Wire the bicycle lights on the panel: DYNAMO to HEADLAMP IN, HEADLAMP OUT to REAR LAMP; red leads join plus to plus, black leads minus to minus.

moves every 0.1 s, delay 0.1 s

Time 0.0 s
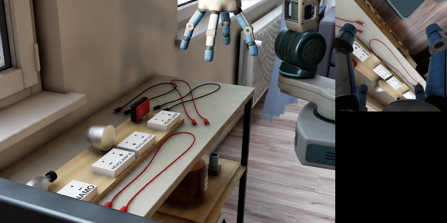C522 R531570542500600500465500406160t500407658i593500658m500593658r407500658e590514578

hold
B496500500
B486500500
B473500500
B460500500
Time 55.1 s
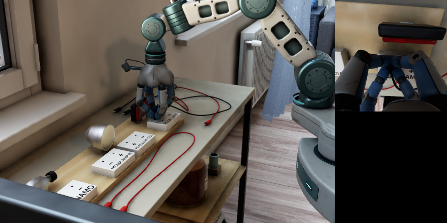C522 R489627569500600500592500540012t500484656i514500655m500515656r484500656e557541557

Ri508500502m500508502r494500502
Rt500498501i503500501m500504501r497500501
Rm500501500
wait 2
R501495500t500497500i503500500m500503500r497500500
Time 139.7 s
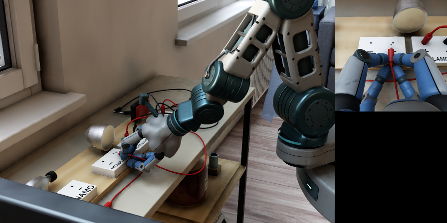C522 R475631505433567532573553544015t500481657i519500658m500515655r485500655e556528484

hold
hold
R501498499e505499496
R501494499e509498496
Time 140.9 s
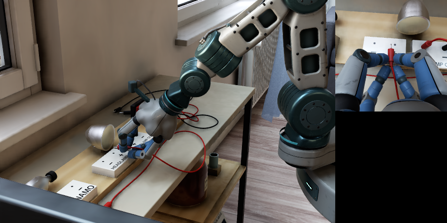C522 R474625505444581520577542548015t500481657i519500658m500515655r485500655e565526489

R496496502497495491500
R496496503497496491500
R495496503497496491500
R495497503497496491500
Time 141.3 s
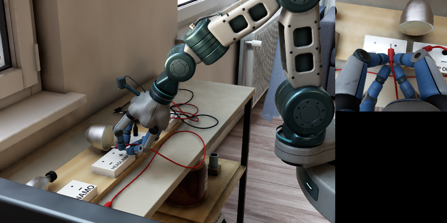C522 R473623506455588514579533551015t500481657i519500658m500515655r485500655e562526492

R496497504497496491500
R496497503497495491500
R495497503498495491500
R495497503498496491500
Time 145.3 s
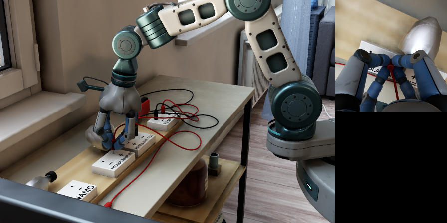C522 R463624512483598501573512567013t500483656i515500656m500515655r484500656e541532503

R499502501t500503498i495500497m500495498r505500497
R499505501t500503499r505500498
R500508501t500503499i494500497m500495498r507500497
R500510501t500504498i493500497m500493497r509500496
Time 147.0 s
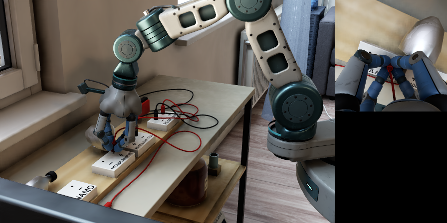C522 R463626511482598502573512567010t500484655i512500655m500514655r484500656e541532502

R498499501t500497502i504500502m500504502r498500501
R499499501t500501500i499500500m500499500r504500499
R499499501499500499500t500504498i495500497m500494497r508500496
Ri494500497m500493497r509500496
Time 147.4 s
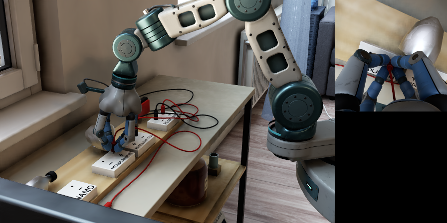C522 R463625511482598501573512567011t500484656i512500655m500514655r484500656e541532503

hold
Rt500503499i494500497
hold
R499500501
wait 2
R499501502t500506497i489500494m500490495r513500494
R499503503t500508496i486500492m500487493r516500492
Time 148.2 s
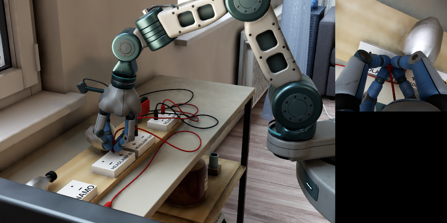C522 R463625512482598501573512567009t500485656i512500655m500513655r484500656e540532503

R499506502m500487493r517500491
R500508502t500508496i486500492
R500511502
R500514502
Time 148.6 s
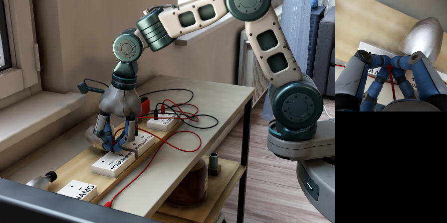C522 R463626512481598502573513567008t500486655i511500655m500512654r485500656e540532503

R500516502m500487493
R500519502
hold
hold
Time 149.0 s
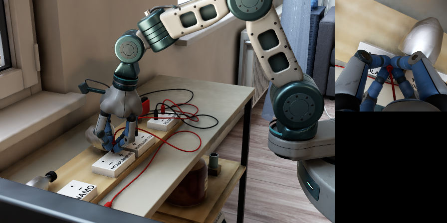C522 R463626512480598502573513568007t500486655i511500655m500512654r485500655e540532502

R499509502t500507496i488500493m500489494r514500492
R499501502t500505497i492500495m500492496r510500495
R499499502t500502499i497500498m500497498r504500498
R499500502499502499500t500499500i501500500m500501500r499500500
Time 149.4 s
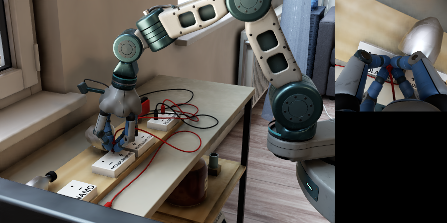C522 R463625512482598502573512567008t500485655i511500655m500512654r484500656e541533503

R499500502499507500500i501500500
R500500502499513500500
R500501501499517501500
R500501500500518501500
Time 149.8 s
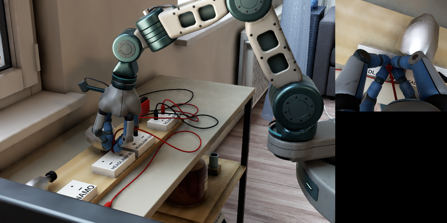C522 R463625512481598504583513555011t500484655i512500655m500514655r482500656e541532501

R500500499500518501500m500499499r502500499
R500500498500517501500
R500500499501517502500
R500500499501516502500t500497501i503500501m500504502r499500500
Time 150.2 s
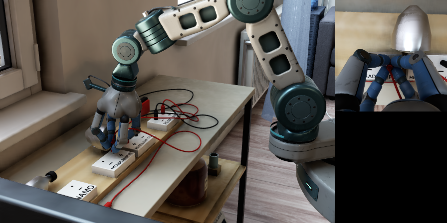C522 R463625512481598510594515532011t500484655i513500655m500514654r483500656e541533498

R500501499501510501500t500500501i498500499m500500501r504500498
Rt500503499i493500497m500495498r508500497
Rr508500497
Rt500504498i493500497m500494497r507500497
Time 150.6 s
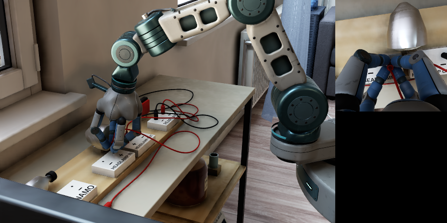C522 R463626512481597512596516523010t500484656i512500655m500514655r484500656e541533497

Rr507500497
Ri493500497
Rt500504498i491500495m500492496r509500495
R500501501t500508496i485500492m500487493r515500492
R500503501m500486493r516500492
R500505501t500508496i485500492
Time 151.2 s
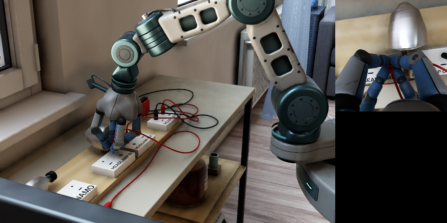C522 R463626512481597512596516524008t500485655i512500655m500513654r485500655e541533497

R500507501m500487493
R500510501
R500511501
R500513501
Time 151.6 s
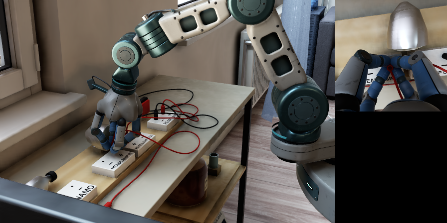C522 R463627512480597512596516524008t500486655i512500655m500512654r485500655e540533497

R500513501
R501511500
hold
hold
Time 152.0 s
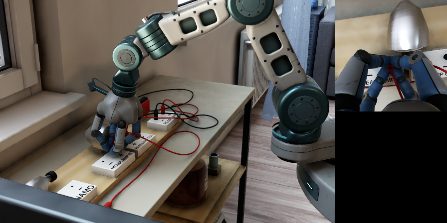C522 R463628512480597512596517524008t500486655i512500655m500512654r485500655e540533497

R501504500
R501499500
R501498501t500505498i490500494m500492496r510500495
R500498501t500499500i501500499m500501500r501500499
Rt500494502i508500502m500508503r495500502
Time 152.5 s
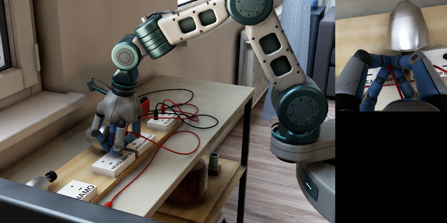C522 R463627512481597512596516524008t500485655i512500656m500512655r485500655e540533497

Rt500494502i509500502m500509503r494500502
R501499500t500495502i508500502m500508503r494500502
Rt500498501i504500501m500504501r497500501
R500499500t500496500i504500500m500504500r496500500
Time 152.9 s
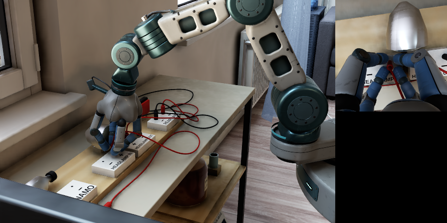C522 R463627512481597512596516524023t500479658i521500658m500521658r479500657e540533497

R500495500t500497500
R500489500
R501482499
R502477499
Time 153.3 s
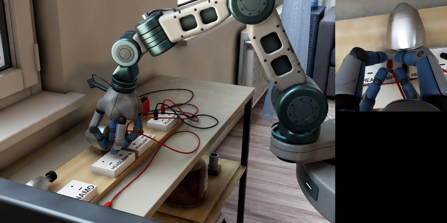C522 R463624512481597512596516524029t500476658i524500657m500524657r476500657e542532497

R504474498
R506473499t500506500i494500500m500494500r505500500
R507474508499499500500t500512500i488500500m500488500r511500500
R510478520499497499500r511500500
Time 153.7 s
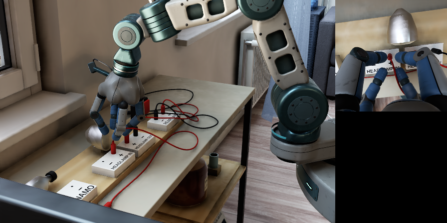C522 R465613512481597512596516524024t500479658i521500657m500522658r478500657e547530497

R514482535499494498500t500504498i494500498m500494498r506500498
R518486544499492498500t500502500i497500500m500497500r504500500
R522490551499491498500t500504499i495500498m500495498r505500498
R523492553499490497500t500509496i488500494m500488494r511500494
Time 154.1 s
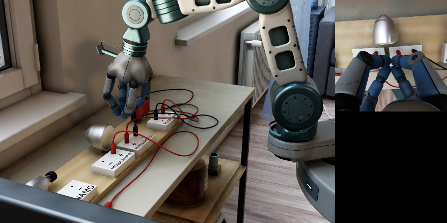C522 R472605527482598509593515532008t500487657i513500657m500513657r487500657e553527505

R523495554499489497500t500501500i500500501m500500501r499500500
R523497555499488497500i501500501m500501501r500500501
R523498555499487496500t500499501
R523499555499486496500r501500501
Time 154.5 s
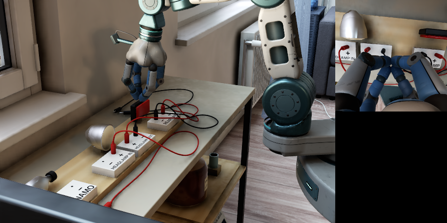C522 R480603547484599506588512546006t500488657i512500658m500513658r487500657e555527513

R523501555499486496500
R524502555499486496500
R523503554499486497500
R523504554500486497500
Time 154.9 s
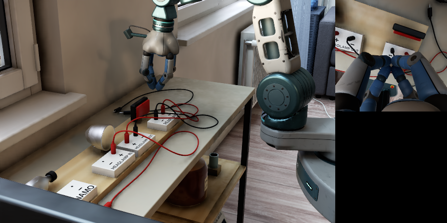C522 R492604573490599501576507565007t500487658i513500658m500513658r487500658e555528530

R523505554500487496500
R523507553500487496500
R522510553500487497500
R522511553501488497500
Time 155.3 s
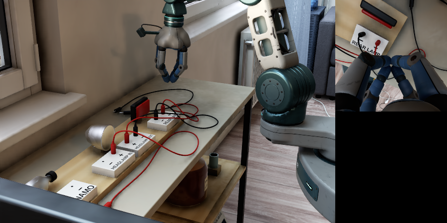C522 R502606596495600499561504579007t500487658i513500658m500513658r487500658e554532546

R522514552501489497500
R521517549501490498500
R518520542501492498500
R514522533502494499500
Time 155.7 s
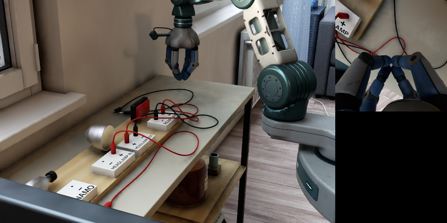C522 R511613617499600499548502588007t500487658i513500658m500513658r487500658e553537561

R509524522502495499500
R506523514501497499500
R502515506
R501505502501499500500
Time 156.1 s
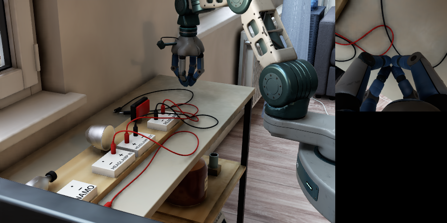C522 R515622626500600499543500590007t500487658i513500658m500513658r487500658e552541567

hold
hold
R499516507500496500500
R499530514500491500500
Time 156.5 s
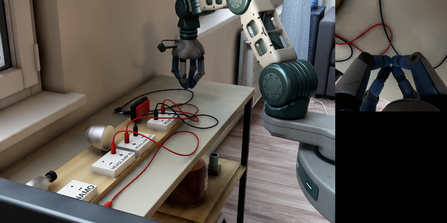C522 R515623626500600500541500591007t500487658i513500658m500513658r487500658e552542568

R500534513500490500500
R501527507500492500500
R501519502
R501513501
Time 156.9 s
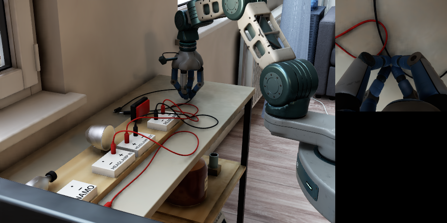C522 R515636631501600500530500595007t500487658i513500658m500513658r487500658e550547574

R500507500
hold
R500504500500500500500m500499500
hold
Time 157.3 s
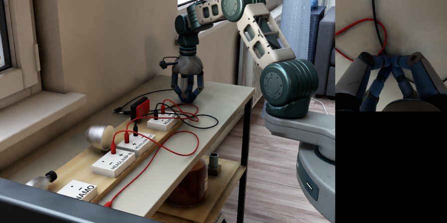C522 R515638631500600500529500596006t500488658i513500658m500513658r487500658e550547574

hold
R500503499m500498500
R501502500
R504502504500498500500
R508502509500496500500m500498499
R514502512500495500500t500502499
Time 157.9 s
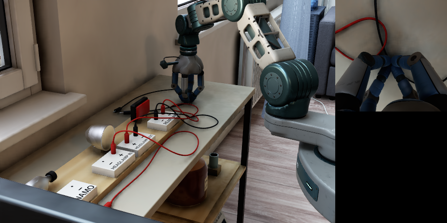C522 R516638632500600500526500597006t500487658i513500658m500512658r487500658e551547574

R516502512500494500500
R517502512500493500500m500499499
R517502512500493499500t500502499
R518502512500493499500
